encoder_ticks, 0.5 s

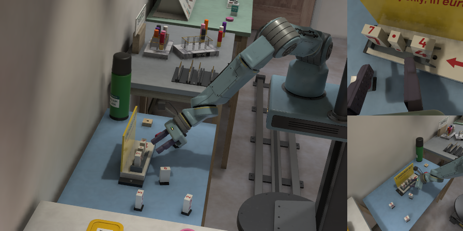R joints -71 66 -33 103 12 -35 -134, 532 448 96, 71 39 -59, 48 -88 -1, 45. Torso joints 528. Camera 281 2031 1053, 11 -88 -47, -98 -18 9
1236,2795,1670,3223,2190,1644,529,45,528

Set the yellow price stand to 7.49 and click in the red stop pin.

1367,2753,1783,3205,1907,1549,518,45,527
